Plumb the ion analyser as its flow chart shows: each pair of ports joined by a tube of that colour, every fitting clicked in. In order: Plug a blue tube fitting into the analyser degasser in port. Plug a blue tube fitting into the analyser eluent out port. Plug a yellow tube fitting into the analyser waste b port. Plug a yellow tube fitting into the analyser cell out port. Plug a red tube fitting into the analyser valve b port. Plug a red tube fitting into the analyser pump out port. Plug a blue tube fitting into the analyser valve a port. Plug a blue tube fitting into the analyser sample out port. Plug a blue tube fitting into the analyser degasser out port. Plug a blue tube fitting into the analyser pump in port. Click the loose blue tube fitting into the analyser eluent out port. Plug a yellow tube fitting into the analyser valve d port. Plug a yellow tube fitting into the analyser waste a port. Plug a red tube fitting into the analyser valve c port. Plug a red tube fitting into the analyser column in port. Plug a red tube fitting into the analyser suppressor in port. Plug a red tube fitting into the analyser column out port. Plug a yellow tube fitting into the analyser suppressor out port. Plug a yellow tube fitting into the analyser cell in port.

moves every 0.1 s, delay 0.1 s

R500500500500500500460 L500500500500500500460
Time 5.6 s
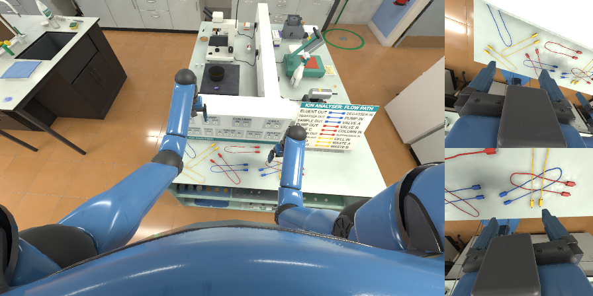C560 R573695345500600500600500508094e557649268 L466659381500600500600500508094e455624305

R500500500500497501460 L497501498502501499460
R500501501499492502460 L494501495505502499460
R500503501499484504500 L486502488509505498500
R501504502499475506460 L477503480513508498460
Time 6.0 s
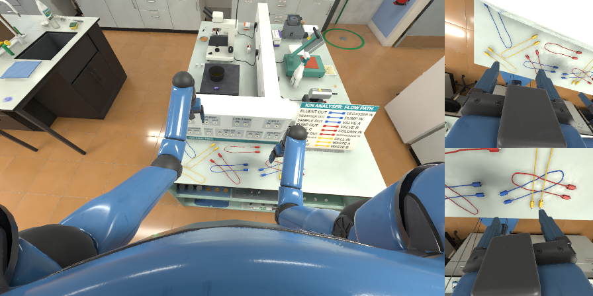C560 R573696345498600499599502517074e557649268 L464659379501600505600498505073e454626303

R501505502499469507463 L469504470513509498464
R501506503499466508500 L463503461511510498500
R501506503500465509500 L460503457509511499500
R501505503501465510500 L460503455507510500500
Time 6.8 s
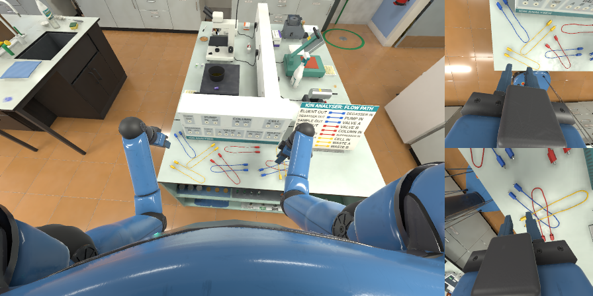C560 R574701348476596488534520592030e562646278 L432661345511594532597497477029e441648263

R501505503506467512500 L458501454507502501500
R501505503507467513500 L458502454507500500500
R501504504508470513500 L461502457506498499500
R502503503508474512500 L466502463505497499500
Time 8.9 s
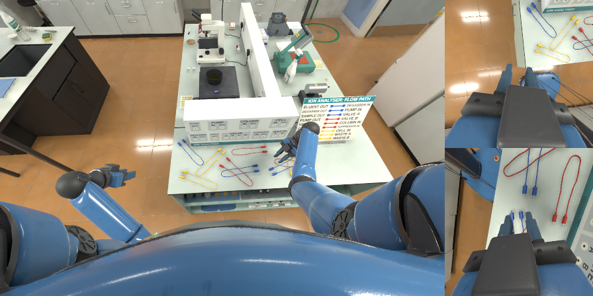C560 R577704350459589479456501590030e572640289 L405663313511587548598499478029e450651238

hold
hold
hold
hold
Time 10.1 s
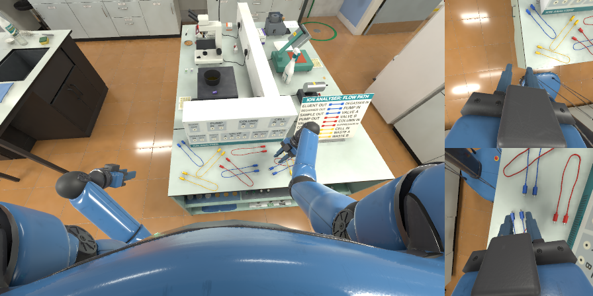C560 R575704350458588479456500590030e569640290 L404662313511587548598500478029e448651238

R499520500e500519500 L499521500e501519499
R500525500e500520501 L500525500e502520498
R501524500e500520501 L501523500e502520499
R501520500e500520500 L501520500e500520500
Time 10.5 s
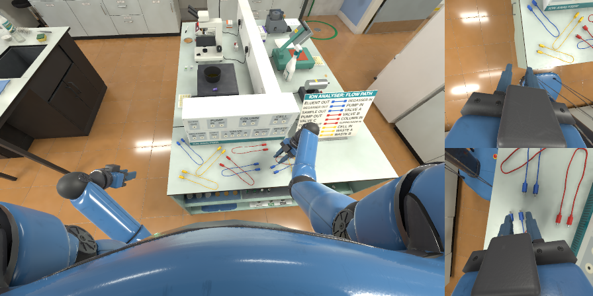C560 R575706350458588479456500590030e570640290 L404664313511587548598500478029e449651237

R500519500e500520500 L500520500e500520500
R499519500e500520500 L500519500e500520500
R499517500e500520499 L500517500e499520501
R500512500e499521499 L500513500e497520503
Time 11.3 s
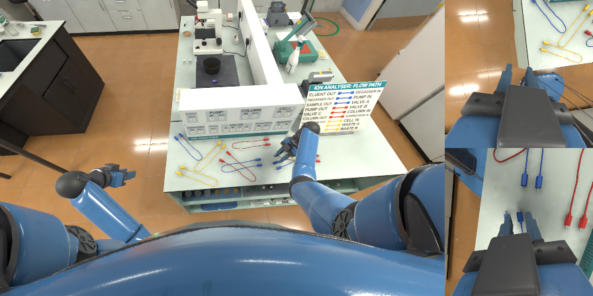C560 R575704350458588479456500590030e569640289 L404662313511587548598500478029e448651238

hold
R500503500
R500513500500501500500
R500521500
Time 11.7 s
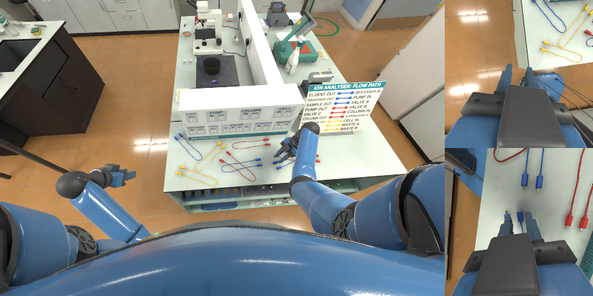C560 R575705350458588479456500590030e570640290 L404662313511587548598500478029e448651238

R500521500500501500500
R500517500
R500510500
R500504500
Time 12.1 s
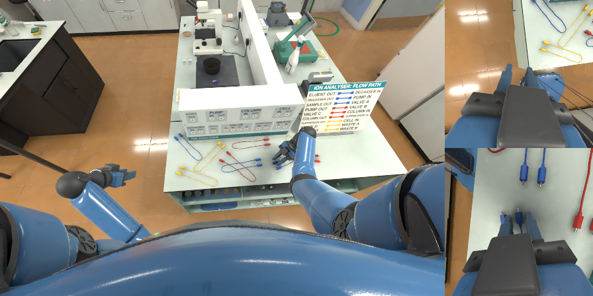C560 R575713350457588479457500590030e570639292 L404662313511587548598500478029e448651238

hold
hold
R500500500500500500470
hold
hold
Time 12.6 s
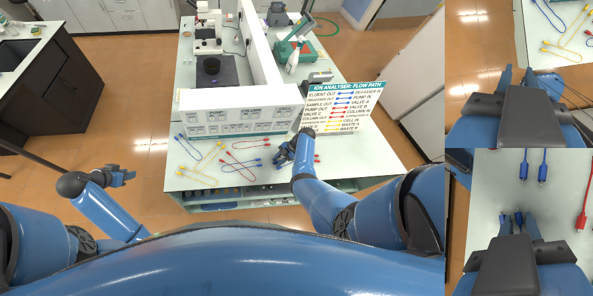C560 R575715350458588480457500590030e571639292 L404662313511587548598500478029e448651238

hold
hold
hold
R500496499
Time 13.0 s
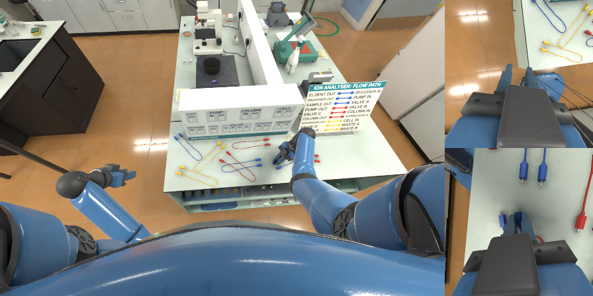C560 R575715350458588480457500590015e571639292 L404662313511587548598500478029e448651238

R500482499
R500473500
R500481500
hold
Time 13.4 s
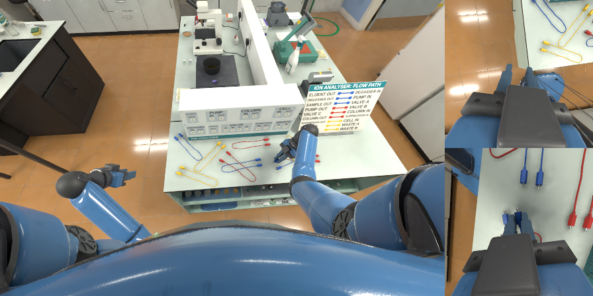C560 R575707350458588480457500590015e570640290 L404662313511587548598500478029e448651238

hold
L500500500
hold
R499498500501501500500
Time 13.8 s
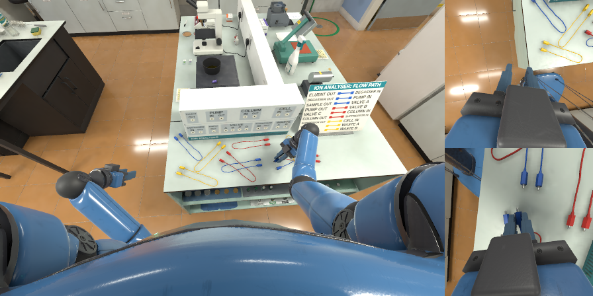C560 R575707350457588480457500590015e570640290 L404662313511587548598500478029e448651238

R498491500502505502500
R497481501503511506500
R494466502505519511500
R492452503506525516500
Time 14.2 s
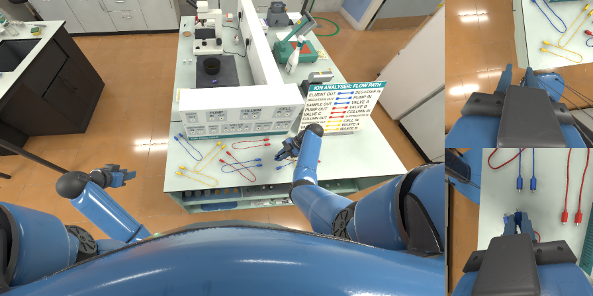C560 R574700351450586489469495595015e570642286 L404662313511587548598500478029e448651238

R492441502507528520500
R493434501507527523500
R494432498507525524500
R495431496507523525500
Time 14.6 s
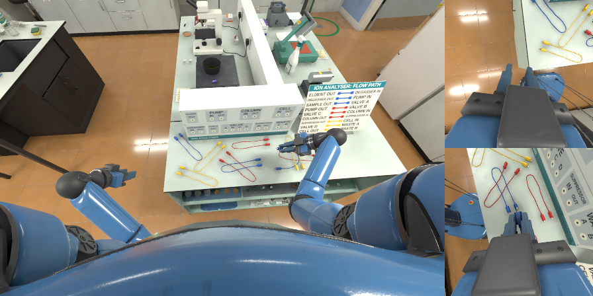C560 R571674352430567522513482597015e569646274 L404662313511587548598500478029e448651238

R495431494506520525500
R496430492505517525500
R498430490505514525500
R498432488504512525500
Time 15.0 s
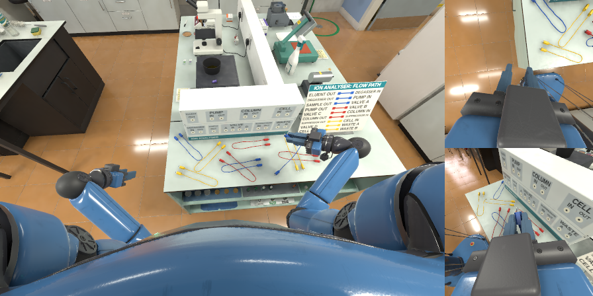C560 R569644348421537549547485587015e566649264 L404662313511587548598500478029e448651238

R498432486503509523500
R498436485502506520500
R499451489502502513500
R499466494501500507500
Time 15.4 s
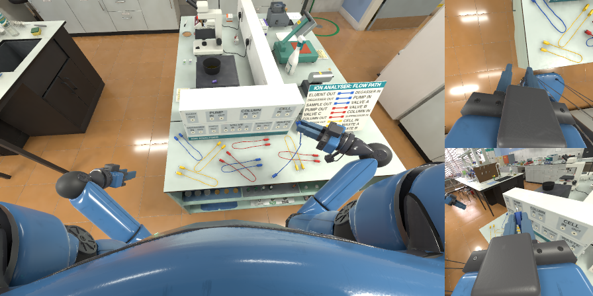C560 R568616342421511560560499580015e564650260 L404662313511587548598500478029e448651238

R500473497
R500475498501500502500
R500475499
R500473500
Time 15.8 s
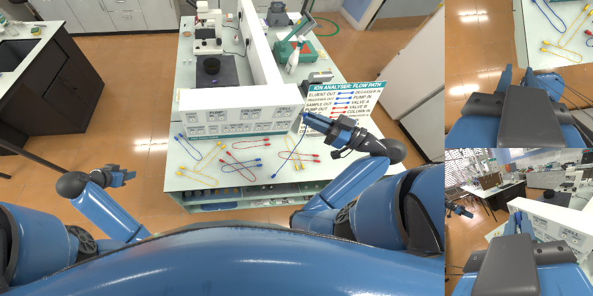C560 R568602341420507560560501580015e569649264 L404662313511587548598500478029e448651238

R500463501
R500454501500500499500
R500451502
R500455502500500499500
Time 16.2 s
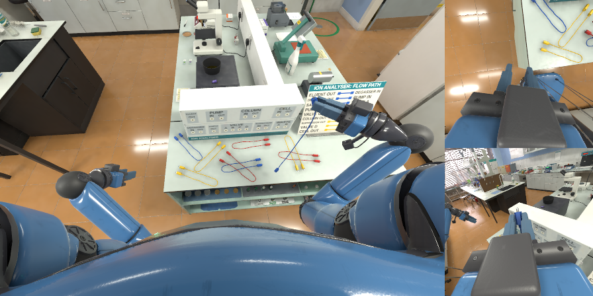C560 R568584341420508560560500580015e580643274 L404662313511587548598500478029e448651238

R500467502
R500480501500500500500
R500491500
hold
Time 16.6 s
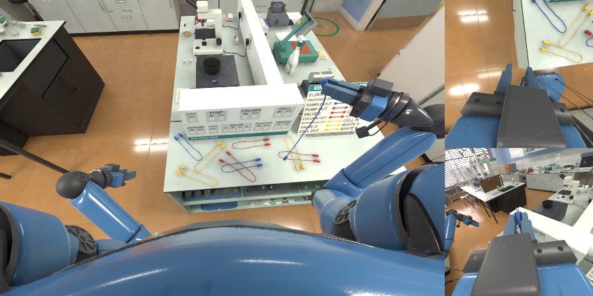C560 R568574342420509560560500580015e587639280 L404662313511587548598500478029e448651238

hold
hold
hold
hold
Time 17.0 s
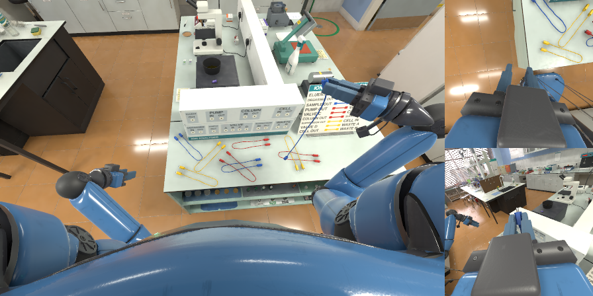C560 R568574342420508560560500580015e587639280 L404662313511587548598500478029e448651238

hold
hold
hold
hold
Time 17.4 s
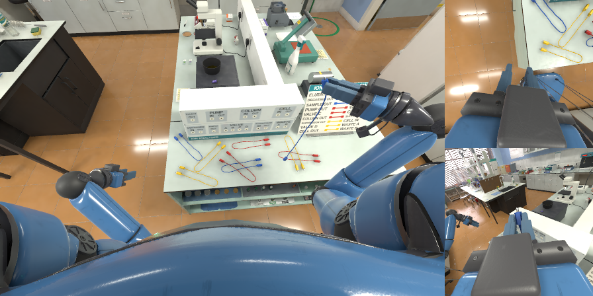C560 R568574342420508560560500580015e587639280 L404662313511587548598500478029e448651238

hold
hold
hold
hold
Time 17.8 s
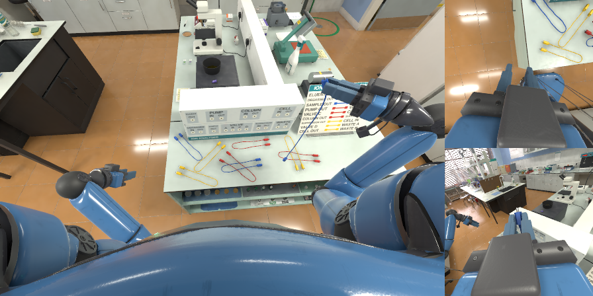C560 R568574342420508560560500580015e586639280 L404662313511587548598500478029e448651238

hold
hold
hold
hold
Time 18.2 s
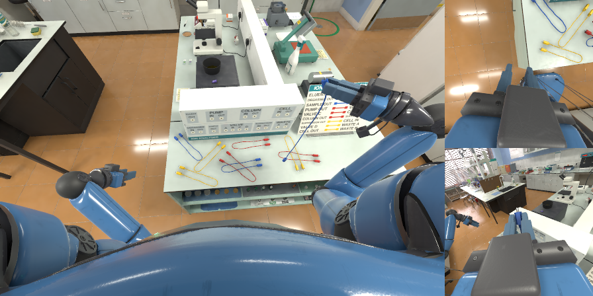C560 R568574342420508560560500580015e587639280 L404662313511587548598500478029e448651238

hold
hold
hold
hold
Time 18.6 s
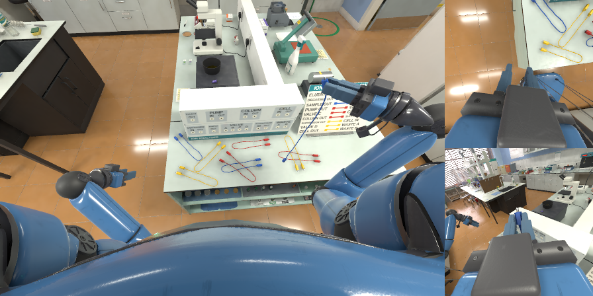C560 R568574342420508560560500580015e587639280 L404662313511587548598500478029e448651238

hold
hold
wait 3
R499499500
R498500500
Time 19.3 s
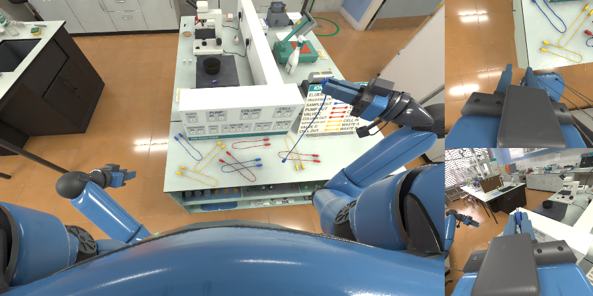C560 R568574342420508560560500580015e586639280 L404662313511587548598500478029e448651238

R496500500500500499500
R494501500500499498500
R490501500500499498500
R485502501500499498500
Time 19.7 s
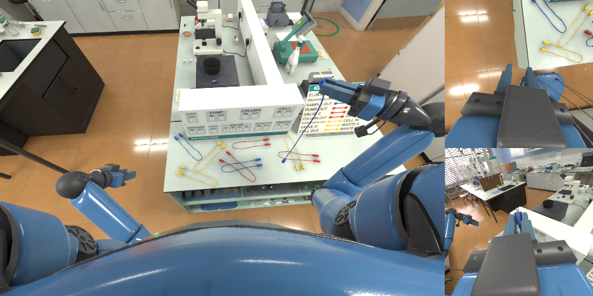C560 R566574342420510559559499581015e586639281 L404662313511587548598500478029e448651238

R480503503499498497500
R475504504499497496500
R467504504499497495500
R460505505499496494500
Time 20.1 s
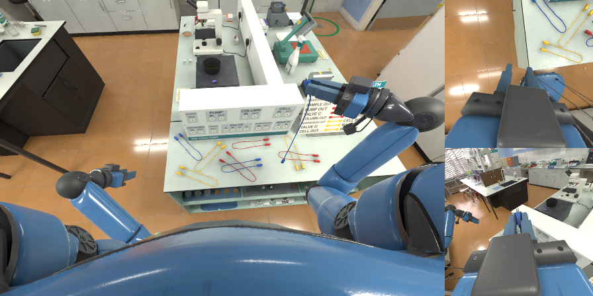C560 R556576343419515556556497583015e582639283 L404662313511587548598500478029e448651238

R454507505499495493500
R449507504498495493500
R446508503497495494500
R444509502497494493500
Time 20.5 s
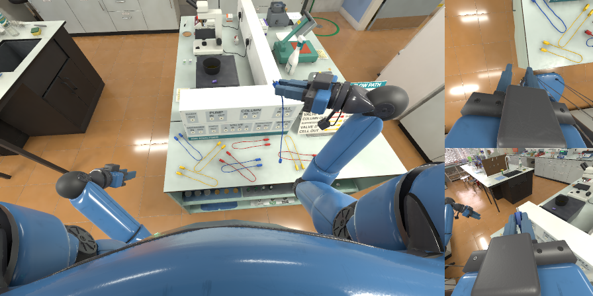C560 R535579346417524550550493586015e573639289 L404662313511587548598500478029e448651238

R444510502496494493500
R446510502495495494500
R449510502495496495500
R453511502495496496500
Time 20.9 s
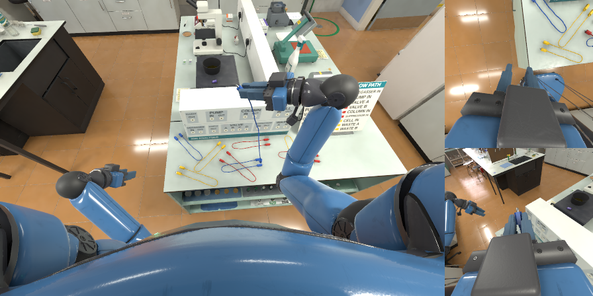C560 R511584347416535541542495591015e559638296 L404662313511587548598500478029e448651238

R457512501495496496500
R461513500495497497500
R466514499497498498500
R471518498498498498500
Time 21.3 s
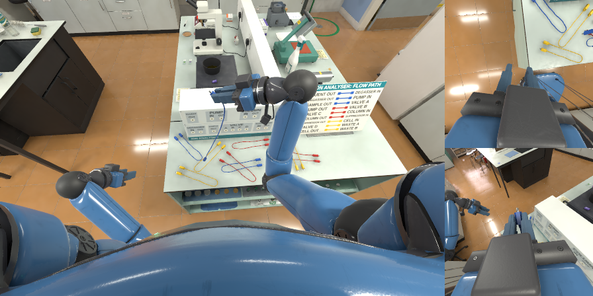C560 R492589347416542534537499593015e547638297 L404662313511587548598500478029e448651238

R478534499500497499500
R484548500
R491550503
R495545507499502500500
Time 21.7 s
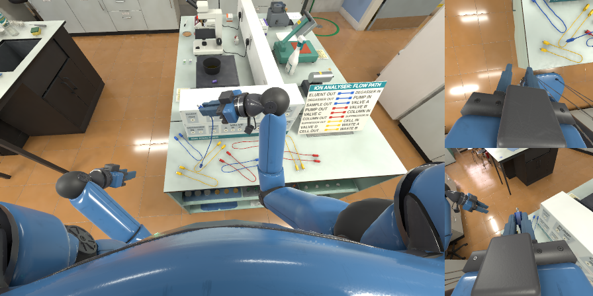C560 R483606347415544531534499594015e544643285 L404662313511587548598500478029e448651238

R496538511495506499500
R493534514491511499500
R488543517487518498500
R484555519483525498500
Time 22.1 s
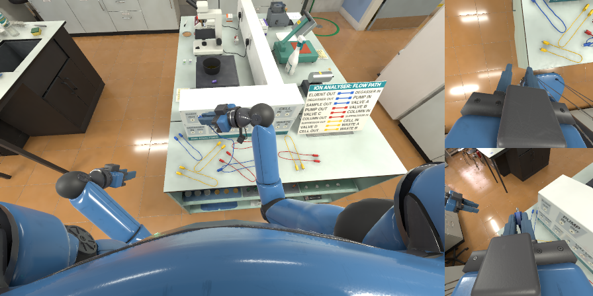C560 R480623352420548536545508589015e545647275 L404662313511587548598500478029e448651238

R482561517484528497500
R483562515486529496500
R483561514490529496500
R483562514494528495500
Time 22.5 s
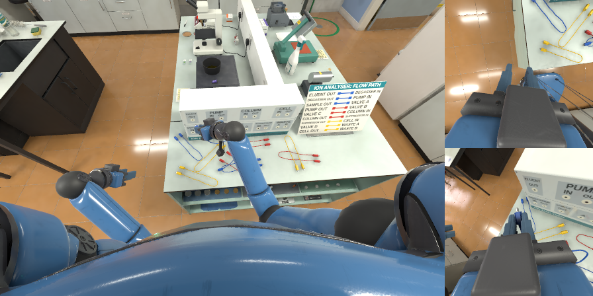C560 R471653361445563555581522555015e542649267 L404662313511587548598500478029e448651238

R483561514497526493500
R483558514500523492500
R484554516502520492500
R485550518503517491500
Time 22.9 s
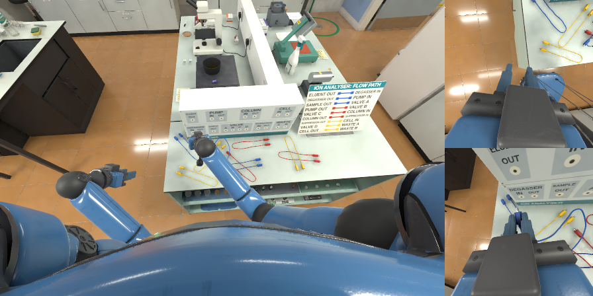C560 R464677366471568567595514526015e536648268 L404662313511587548598500478029e448651238

R487541521504513491500
R489531524504510492500
R493519522502506495500
R496509516
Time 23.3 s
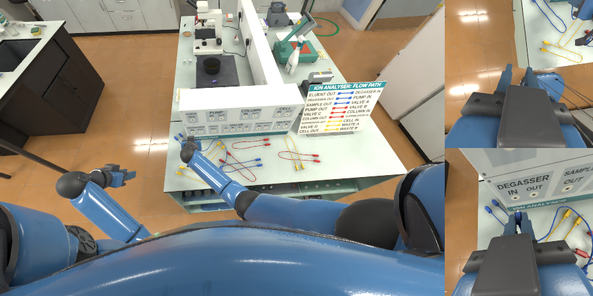C560 R459693376493566575600501509015e523642277 L404662313511587548598500478029e448651238

R499503509500501499500
hold
hold
hold
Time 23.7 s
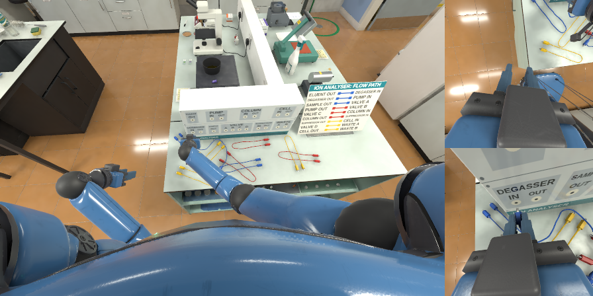C560 R458695379494566575600499508015e518638282 L404662313511587548598500478029e448651238

R500500502483501499500
R499500503467501498500
R496497503473500499500
R498498502488499500500
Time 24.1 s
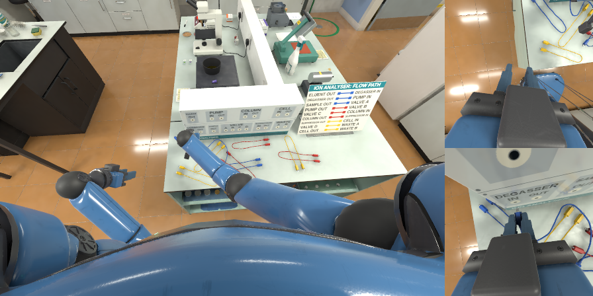C560 R458695380496585553600500507015e515633289 L404662313511587548598500478029e448651238

R500499504
R500498505
R499498508501500500500
R499500512502500500500
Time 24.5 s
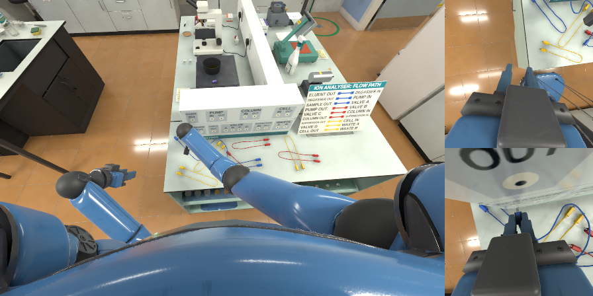C560 R458695382496587548600500508015e512628294 L404662313511587548598500478029e448651238

R499500514500500500500
R499498517498500500500
R499499516502500501500
R499501513509500502500
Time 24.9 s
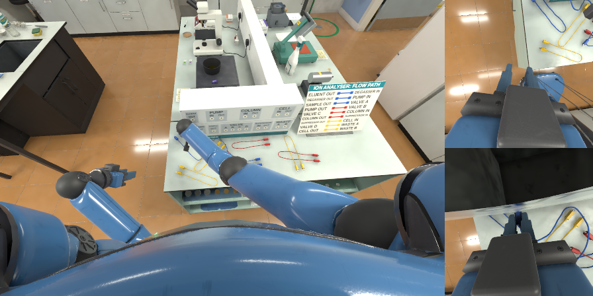C560 R457695387497589546600500508015e509623301 L404662314511587549598500478029e448651239

R499500511
R499499510502500501500
R500498505498500500500
R500498499498500500500
